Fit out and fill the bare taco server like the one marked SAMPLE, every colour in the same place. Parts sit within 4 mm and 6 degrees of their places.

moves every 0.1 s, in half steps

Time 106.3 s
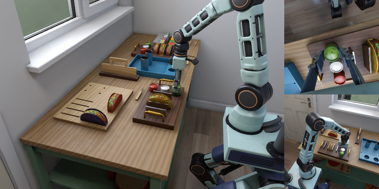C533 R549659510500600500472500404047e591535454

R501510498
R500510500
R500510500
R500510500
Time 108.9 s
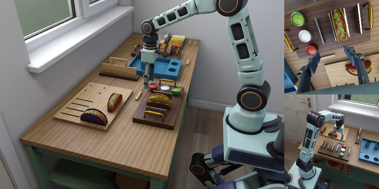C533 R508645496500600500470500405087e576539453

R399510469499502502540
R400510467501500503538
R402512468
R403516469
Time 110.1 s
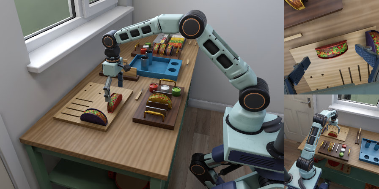C533 R468655482499600499469499405138e548560455

hold
R500510500
R500522500
R500540500
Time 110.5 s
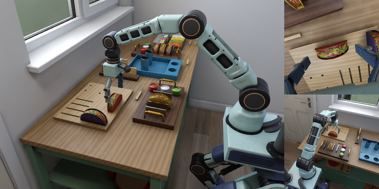C533 R468657482499600499469499405138e548560455

R500552500
R500554500
R500544500
R501530498
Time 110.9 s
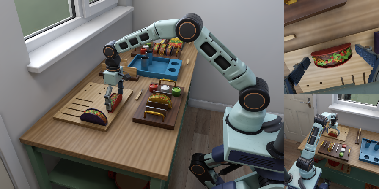C533 R468668482499600499469499405138e545564456

R500520500
hold
hold
R500498500500500500483
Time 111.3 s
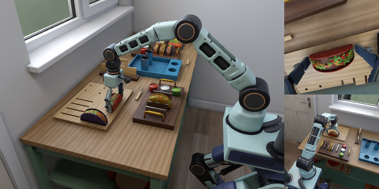C533 R468671482499600499469499405138e545565457

hold
R500500500
hold
R500500500
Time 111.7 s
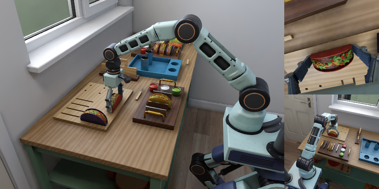C533 R468670482499600499469499405125e545565457

R500490500
R504476500500502500500
R519460503500514500500
R536452505500526500500
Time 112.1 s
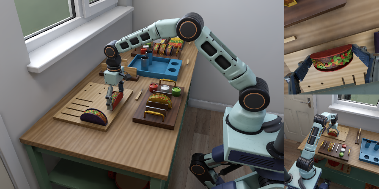C533 R470666483499600499465499406123e547562456

R545456506500532500500
R549462506501536498500
R552470509501538498500
R552472509500538500500
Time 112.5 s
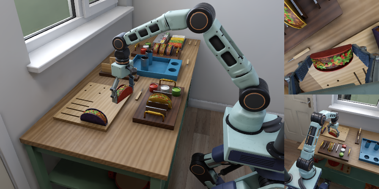C533 R480657484499600500442500419123e555552452

R552476509498538499500
R553478508498538499500
R551480507501538498500
R553478508501538498500
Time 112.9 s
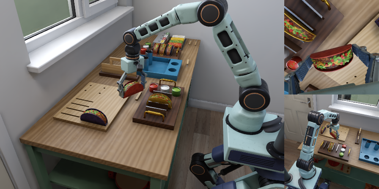C533 R491652486499600500420499440123e563546450

R550482508498538499500
R550484508498538499500
R550484508501538498500
R551484507501536498500
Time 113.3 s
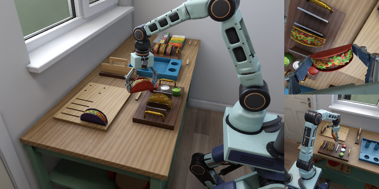C533 R502649488499600500406499465123e571541447

R553488508498536499500
R552490509498538499500
R552494509501538498500
R551498507501538498500
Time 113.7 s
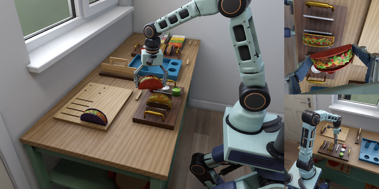C533 R514647490499600500400499493123e578537444

R551506507500538500500
R550516508498536499500
R548538508499534497500
R541560508501530498500
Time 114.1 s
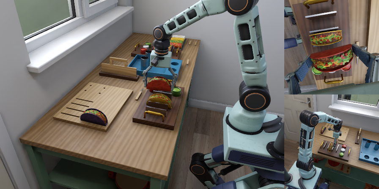C533 R525651492499600500402499521123e583535444

R525570504500518500500
R506566501
R501550498
R501530498
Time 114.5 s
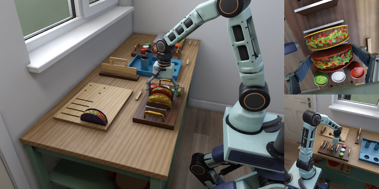C533 R528665492499600500404500529123e577538447

R500512500
hold
hold
hold
hold
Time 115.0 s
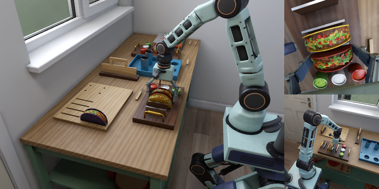C533 R528666492499600500404499529123e576538447

R499500497503500499500
R499502497
R498506499503500499500
R500506500
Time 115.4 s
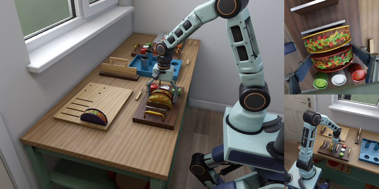C533 R528667492500600502404499529123e576538446

R500504500
R500502500500500500515
hold
hold
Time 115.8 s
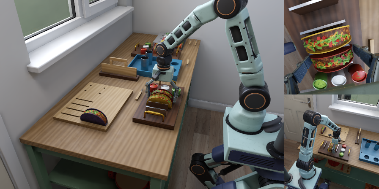C533 R528668492500600502404499529134e575538446

hold
hold
hold
R500490500
R498474499
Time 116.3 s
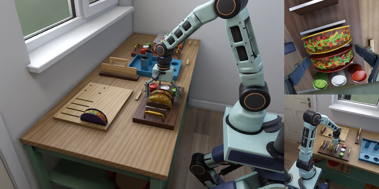C533 R528667492500600502404499529138e576538446

R489450494
R475434487
R451436474
R425446462
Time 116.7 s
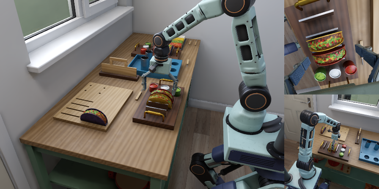C533 R522654489500600502404499529138e580536443

R413464456
R407476453
R404486451497502501500
R402492450
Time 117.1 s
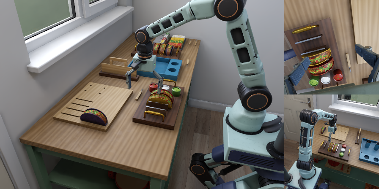C533 R502648479500600501404500529138e571539440

R402498450
R403500448
R406502452
R402502450
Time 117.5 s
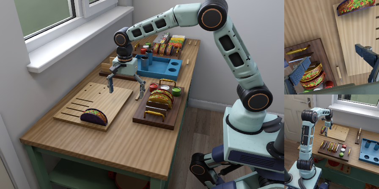C533 R481648467501600501404500529138e558547438

R402502450
R404504451498502504500
R406508452
R410514452
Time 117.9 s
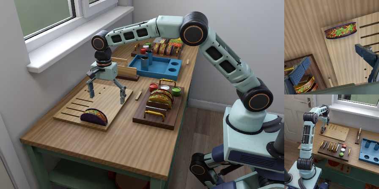C533 R460649456500600500405500530138e543561436

R424520459
R443524472
R464524483
R483520493
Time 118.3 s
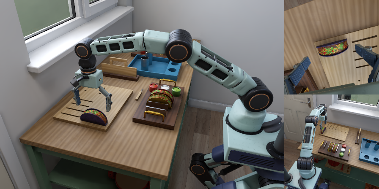C533 R447654449500600500405500530138e533574435

R494510499
hold
hold
hold
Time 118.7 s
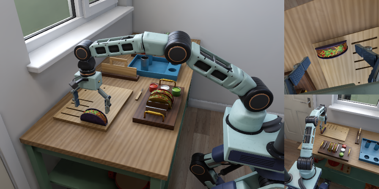C533 R446655449499600500405499530138e533575435

R503510499
R503522499
R501540498
R498552499
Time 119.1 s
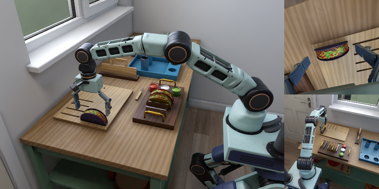C533 R447660449499600500405499530138e533575435

R500554500
R500542500
R500530500
R500520500
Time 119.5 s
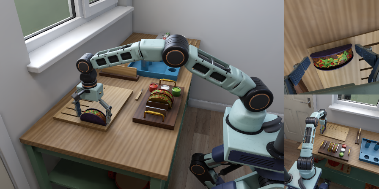C533 R447670449499600500405500530138e531578434

R500508500
hold
hold
R500498500500502500483
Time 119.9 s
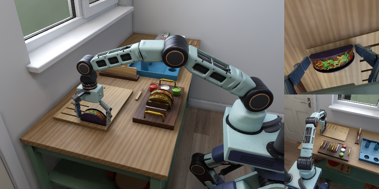C533 R447671449499600500405499530138e531578434

hold
R500500500
hold
hold
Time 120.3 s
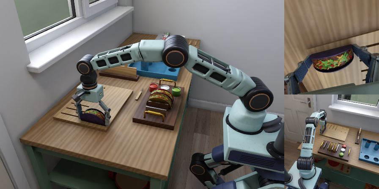C533 R447670449499600500405499531125e531578434

hold
R500500500
R500492500
R504478502
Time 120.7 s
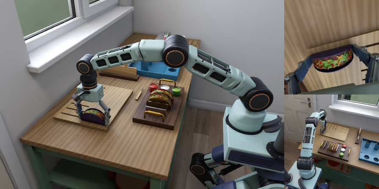C533 R447669449499600500405499531124e531578434

R513458505
R530442507
R554440513500498500500
R578446519
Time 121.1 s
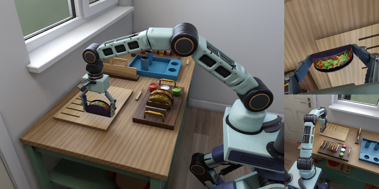C533 R456658451499600500405499530123e538567434

R590460523
R596470524
R596480524
R598484525
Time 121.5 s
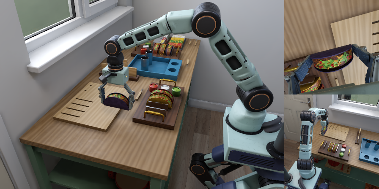C533 R476652457498600500405498530123e554550434

R600488524499498497500
R600492524
R596496524
R598500525
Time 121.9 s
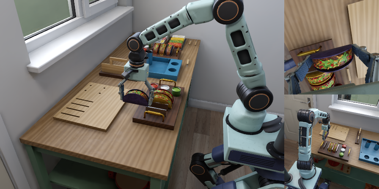C533 R498651462498600499404499529123e569540435

R598506525
R596514524
R586528521502498496500
R567544515
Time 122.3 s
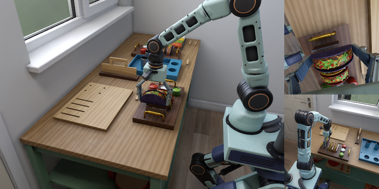C533 R517655467499600500404499529123e582534436

R536552508
R514554503
R502542501
R500526500500500500500
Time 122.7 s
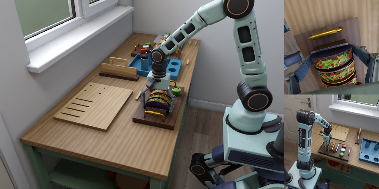C533 R521665468500600500404500529123e578536437

R500510500
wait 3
R500500500
R499502502
R499504502
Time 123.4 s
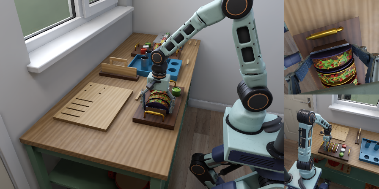C533 R520666468500600500404500529123e577536438

R500508500
R500508500
R500506500
R500506500500500500514
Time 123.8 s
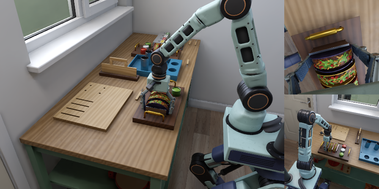C533 R520668468500600500404499529124e576537438

R500500500
hold
hold
hold
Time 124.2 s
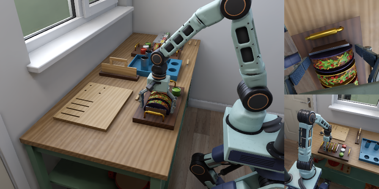C533 R520668468500600500404500529138e576537438

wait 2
R500498500
R500490500
R500476500
R500452500
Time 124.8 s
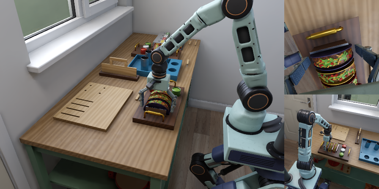C533 R520665468500600500404500529138e578536437

R500430500
R499414502
R499408502
R500418500
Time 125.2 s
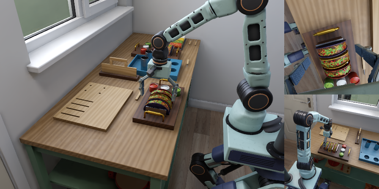C533 R520648468499600500404499529138e589532436

R500434500
R500456500
R500474500
hold
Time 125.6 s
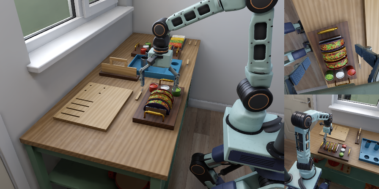C533 R521637468499600500404499529138e594531435

R500498500
hold
R500500500
hold
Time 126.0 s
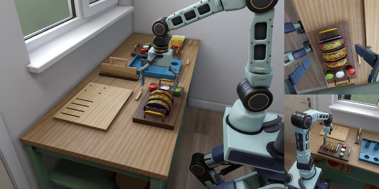C533 R521636468500600500404500529138e594531435

hold
hold
hold
hold
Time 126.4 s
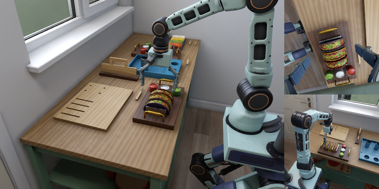C533 R520637468500600500404500529138e594531435

done
